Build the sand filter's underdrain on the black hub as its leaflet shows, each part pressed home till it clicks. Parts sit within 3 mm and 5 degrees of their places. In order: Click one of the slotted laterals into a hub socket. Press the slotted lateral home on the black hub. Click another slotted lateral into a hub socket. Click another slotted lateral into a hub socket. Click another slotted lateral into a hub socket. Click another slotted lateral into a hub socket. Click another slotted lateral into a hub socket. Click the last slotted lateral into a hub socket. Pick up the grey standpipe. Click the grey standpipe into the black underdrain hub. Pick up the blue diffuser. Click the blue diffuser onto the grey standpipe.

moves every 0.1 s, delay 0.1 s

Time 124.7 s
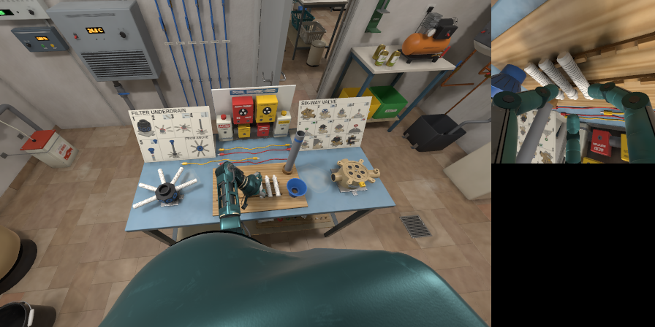C555 R518693351541583538435498576045t500469652i527515653m473515652e492641277 E474555

R501504502
hold
R501501500
hold
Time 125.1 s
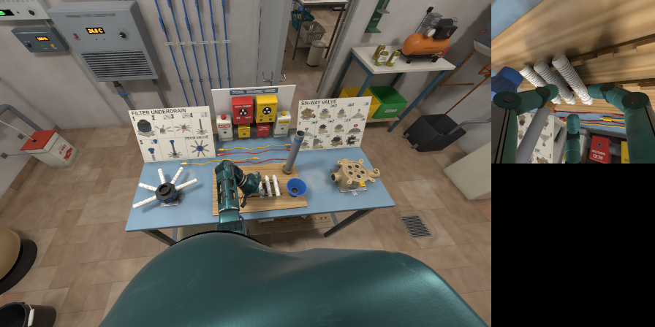C555 R517695352542584535435500576045t500469652i527515653m473515652e491639280 E474555

hold
R503508503
R507515506500501500500
R508517507
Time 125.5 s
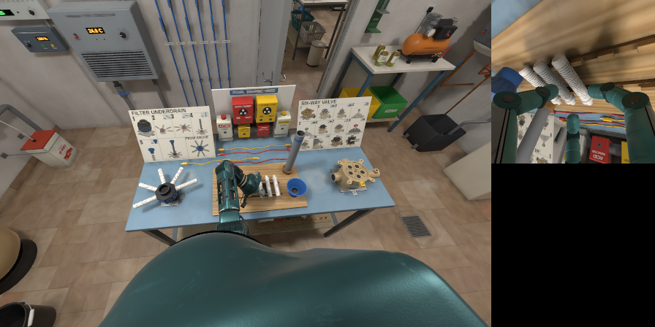C555 R519697353542584535435500576045t500469652i527515653m473515652e492639282 E474555

R507515507
R506513505
R505509504t500502500i497498500m502499500
R503505502t500505500i495497500m504498500
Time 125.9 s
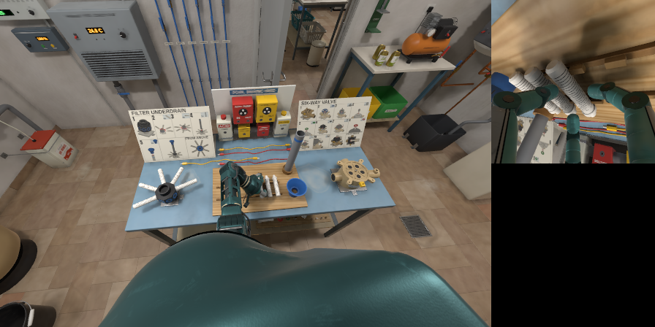C555 R521703355542584535436500577045t500469652i527515653m473515652e492637285 E474555

R501503501m504498500
R501502501t500504500i495497500m504498500
Rt500504500i495497500m504498500
R501501501t500505500i495497500m504498500
